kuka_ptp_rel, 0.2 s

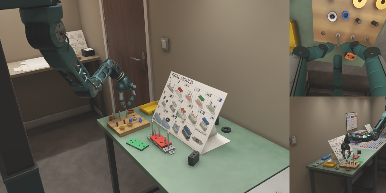R joints -41 30 71 -36 -82 -118, 496 281 114, 0 0 -100, -92 38 0, 19, tips 0 -18 152, 15 9 152, -16 9 152. Torso joints 831. Base. Camera -147 -954 746, 49 78 -39, 83 -55 -7

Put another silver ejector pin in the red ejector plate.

PTP_REL {A1 -0.10, A2 -0.22, A3 -1.80, A4 -0.22, A5 1.58, A6 1.26}
GRIP(19.5)
